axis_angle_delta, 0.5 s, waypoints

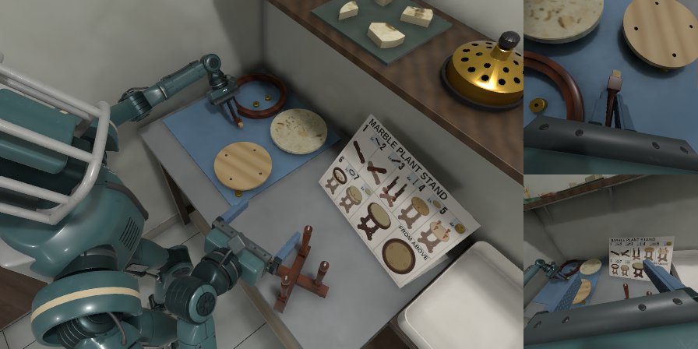R 407 -175 442, 78 55 -29, 58 -82 1, 110. L 490 463 52, 20 -54 -82, -95 -32 -1, 14. Base. Camera 301 -471 1073, 17 53 -83, 95 -31 -1

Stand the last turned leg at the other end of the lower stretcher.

right position: 0.0 0.0 0.0
left position: 3.4 -17.6 6.0; rotation: 0.29 -0.51 -0.81 21.9; gripper: 0.0
base: 0.0 0.0 0.0
